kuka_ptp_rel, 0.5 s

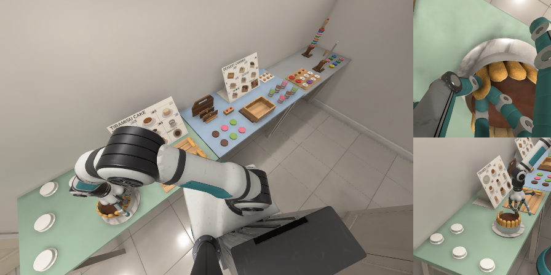R joints -69 45 92 -1 46 -12, 263 535 119, -1 -5 -100, 13 99 -5, 9, tips 0 -13 147, 90 -29 145, 6 9 147, -8 10 146, -90 -29 145. Torso joints 756. Base. Camera 7 169 888, 51 -17 -84, -31 -95 0

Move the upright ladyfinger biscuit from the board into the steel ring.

PTP_REL {A1 -0.08, A2 1.54, A3 0.85, A4 0.06, A5 -3.45, A6 0.15}
GRIP(0.0)
SET_thumb({thumb_x 0.0, thumb_y -2.4, thumb_z 1.1})
SET_middle({middle_x 1.0, middle_y 1.6, middle_z 0.7})
SET_ring({ring_x -0.3, ring_y 1.7, ring_z 0.9})
